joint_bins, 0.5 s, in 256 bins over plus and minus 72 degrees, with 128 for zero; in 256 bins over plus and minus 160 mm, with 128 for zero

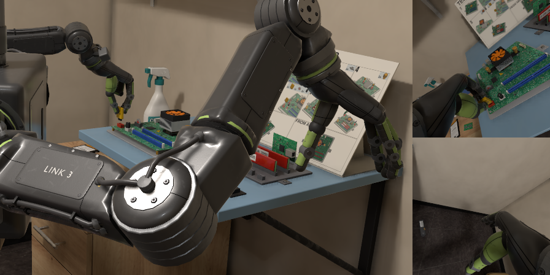R joints 90 43 -50 94 -115 104 -141, 537 -241 994, 0 0 -100, 100 0 0, 96, tips 15 -12 123, 21 106 124, 4 106 125, -13 107 122, -28 104 102. L joints 87 132 -79 120 82 -58 22, 233 593 848, 6 3 -100, -86 -50 -6, 3, tips 15 -38 124, 24 -56 125, 6 -56 125, -10 -42 56, -22 -42 51. Torso joints 227. Base. Camera 232 -997 1253, 14 95 -28, 99 -13 7

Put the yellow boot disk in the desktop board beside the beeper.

128 128 128 128 128 128 128 255 128 128 128 128 128 128 128 128 128 128 128 128 128 128 128 127 127 128 128 128 128 129 0 128 128 128 128 128 128 128 128 128 128 128 128 128 128 128 128 128 128 128
